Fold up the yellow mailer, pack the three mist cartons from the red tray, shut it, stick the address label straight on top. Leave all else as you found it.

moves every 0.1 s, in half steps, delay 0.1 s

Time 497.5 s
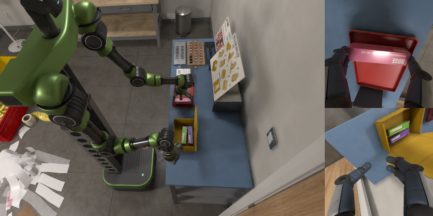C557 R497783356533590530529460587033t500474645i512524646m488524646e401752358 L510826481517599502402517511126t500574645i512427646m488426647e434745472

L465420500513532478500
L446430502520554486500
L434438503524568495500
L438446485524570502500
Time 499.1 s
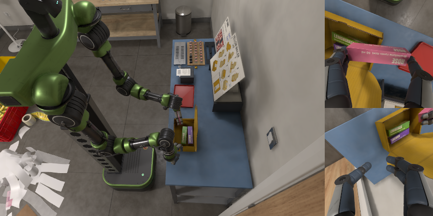C557 R497783356533590530529460587033t500474645i512524646m488524646e401752358 L499806433510599495485507599126t500574645i512427646m488426647e419749458

L497504374507530514500
L496502392507526514500
L496500431
hold
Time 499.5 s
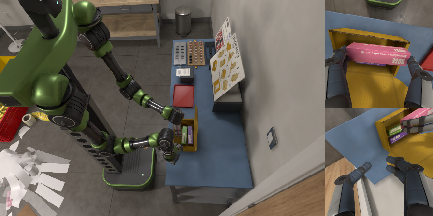C557 R497783356533590530529460587033t500474645i512524646m488524646e401752358 L498807412502600499503501600126t500574645i512427646m488426647e427745446

L497498495500502502500
hold
hold
L500526502
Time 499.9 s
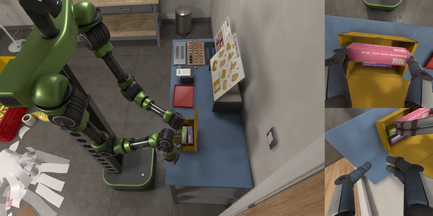C557 R497783356533590530529460587033t500474645i512524646m488524646e401752358 L498807408500600500506500600126t500574645i512427646m488426647e429743444

L500552502
L498576501
L498580501
L498576501t500489504i500510503m500507502
